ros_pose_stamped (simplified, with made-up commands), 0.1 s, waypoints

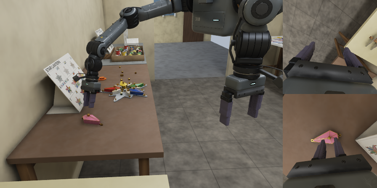R 664 -159 89, 27 19 -94, 57 -82 0, 29. L 300 450 244, 0 0 -100, 100 0 0, 94. Base. Camera 743 837 545, -32 -86 -39, -93 36 -4
right_pose: {position: {x: 0.6642, y: -0.1587, z: 0.0887}, orientation: {x: -0.942, y: -0.293, z: -0.158, w: 0.051}}
right_gripper: {position: 0.0285}
left_pose: {position: {x: 0.3002, y: 0.4504, z: 0.2443}, orientation: {x: 0.707, y: 0.707, z: 0.002, w: 0.000}}
left_gripper: {position: 0.0940}
base: {forward: 0.0000, left: 0.0000, turn_left: 0.000}

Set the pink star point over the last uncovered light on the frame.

right_pose: {position: {x: 0.6731, y: -0.1471, z: 0.0807}, orientation: {x: -0.937, y: -0.303, z: -0.164, w: 0.054}}
left_pose: {position: {x: 0.3006, y: 0.4504, z: 0.2440}, orientation: {x: 0.706, y: 0.709, z: 0.000, w: 0.003}}
base: {forward: 0.0003, left: -0.0002, turn_left: 0.000}
